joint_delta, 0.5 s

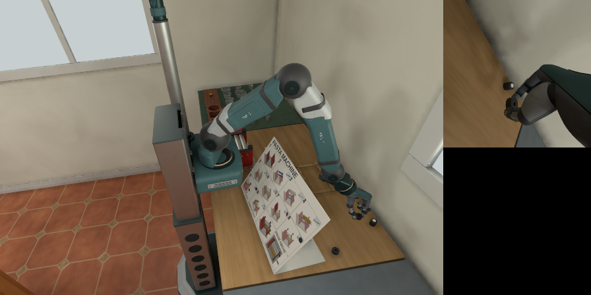R joints 28 42 116 -21 -35, 544 -263 66, 0 -39 -92, 100 -1 0, 9, tips 15 29 124, 16 62 125, 7 44 64. Torso joints 730. Base. Camera -8 -718 865, 10 78 -62, 98 -18 -8

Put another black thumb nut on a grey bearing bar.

R466471525504501491t502518494i503481493m500500499 B500500500
